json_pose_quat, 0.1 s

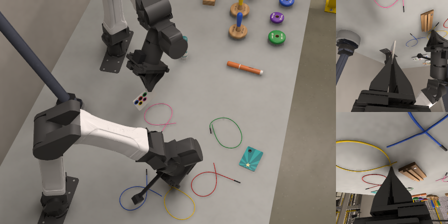R 373 -162 14, 22 37 -90, -86 51 0, 0. L 261 32 181, -26 -51 -82, 78 -61 13, 2. Camera 544 -771 1278, -16 55 -82, 97 23 -4
{"right": {"position": [0.373, -0.162, 0.014], "rotation": [0.191, -0.482, 0.848, 0.109], "gripper": 0.000}, "left": {"position": [0.261, 0.032, 0.181], "rotation": [0.186, 0.867, 0.398, -0.237], "gripper": 0.002}}

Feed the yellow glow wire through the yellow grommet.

{"right": {"rotation": [0.190, -0.482, 0.849, 0.108]}, "left": {"rotation": [0.186, 0.866, 0.399, -0.237], "gripper": 0.000}}
